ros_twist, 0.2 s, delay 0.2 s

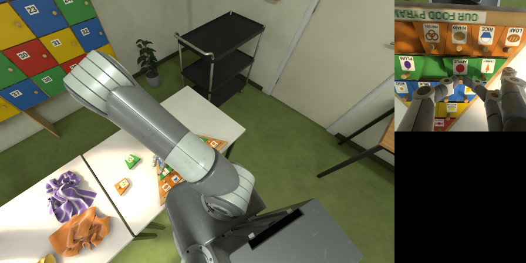R 403 92 62, -1 1 -100, -28 96 1, 6, tips 0 -15 175, 30 102 174, 0 15 178, -30 94 177. Base. Camera 1 126 946, 47 -24 -85, -45 -89 0

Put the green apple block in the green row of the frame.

twist: {linear: {x: 0.002, y: -0.005, z: -0.011}, angular: {x: -0.02, y: -0.04, z: -0.11}}
gripper: {position: 0.000}
thumb: {thumb_x: 0.000, thumb_y: 0.000, thumb_z: 0.000}
index: {index_x: 0.000, index_y: 0.000, index_z: 0.000}
middle: {middle_x: 0.000, middle_y: 0.000, middle_z: 0.000}
ring: {ring_x: 0.000, ring_y: 0.000, ring_z: 0.000}
cmd_vel: {linear: {x: 0.000, y: 0.000}, angular: {z: 0.00}}
